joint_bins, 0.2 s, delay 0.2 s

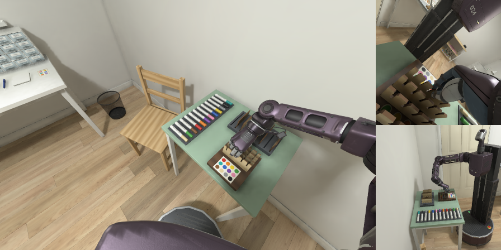R joints 88 38 -112 89 133 -73 -116, 409 -94 74, -1 15 -99, -86 50 8, 0, tips 12 34 105, 20 46 105, 5 46 106, -8 36 47, -18 35 43. Torso joints 655. Base. Camera 123 19 569, 59 17 -79, 28 -96 0

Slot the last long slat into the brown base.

128 128 127 128 128 128 127 1 128 128 128 128 128 128 128 128 128 128 128 128 128 128 128 128 128 128 128
